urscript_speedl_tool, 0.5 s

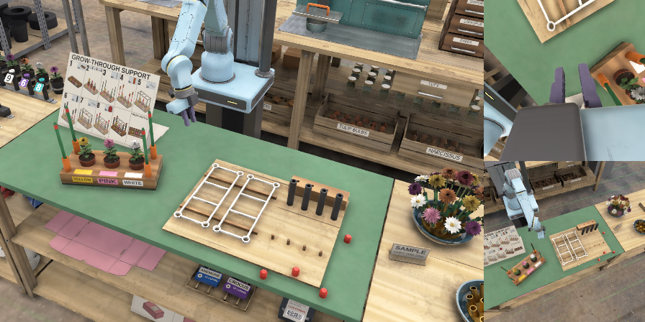R -127 846 1273, 26 95 -19, -61 1 -79, 20. Base. Camera 1064, 3 63 78, 100 -5 0

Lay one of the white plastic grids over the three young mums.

speedl(in_tool([0.108, 0.043, 0.200, 0.10, -0.24, -0.41]), a=5)
rq_move(184)
set_base([0.000, 0.000, 0.000])
